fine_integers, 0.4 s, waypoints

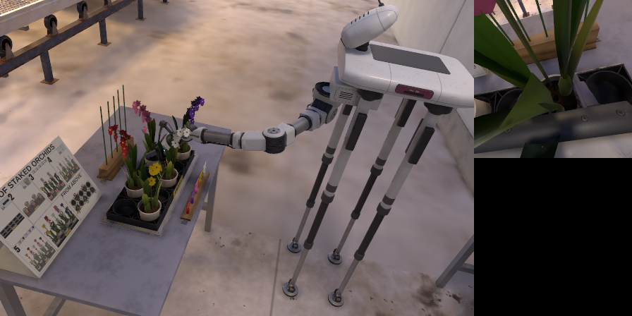R 956 283 99, 77 0 -64, 0 -100 0, 57. Base. Camera 445 1506 1107, 8 -79 -61, -97 -20 13
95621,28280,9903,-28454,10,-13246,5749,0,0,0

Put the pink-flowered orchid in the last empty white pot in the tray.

95590,28305,9823,-28447,7,-13262,7649,-3,22,1
